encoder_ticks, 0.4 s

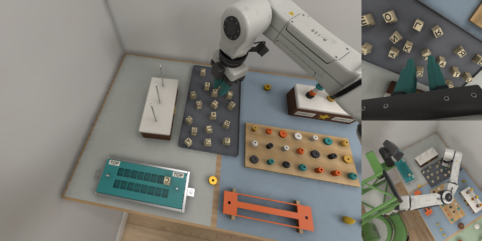R joints 26 66 -78 77 -116 95 97, 857 142 899, 0 0 -100, -77 -64 0, 24. Torso joints 451. Base. Head 11 64. Camera 503 207 1350, 43 8 -90, 19 -98 0
2347,2802,1159,2922,730,3132,3155,24,451,0,0,2048,2172,2779

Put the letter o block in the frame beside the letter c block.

2318,2791,1223,2825,692,3138,3431,24,451,0,0,2048,2174,2778
